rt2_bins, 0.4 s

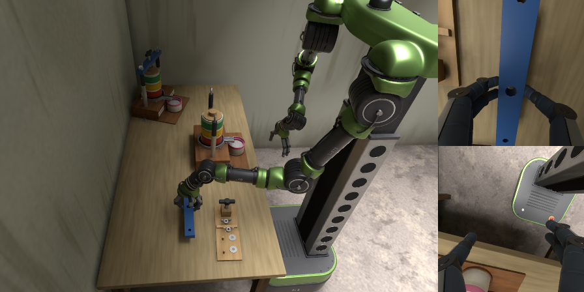R 121 -250 75, 0 0 -100, -38 93 0, 115, tips 0 -67 145, 12 65 147, -12 65 147. L 607 107 62, 0 0 -100, 100 2 0, 34, tips 0 26 145, 12 -25 146, -12 -25 146. Base. Camera 612 874 1135, -11 -73 -68, -99 10 6

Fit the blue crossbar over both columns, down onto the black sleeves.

0 128 128 128 128 128 128 22 128 128 128 128 128 128 128 128 128 123 76 180 128 128 128 217 128 128 128 128 128 128 128 128 128 128 128 128
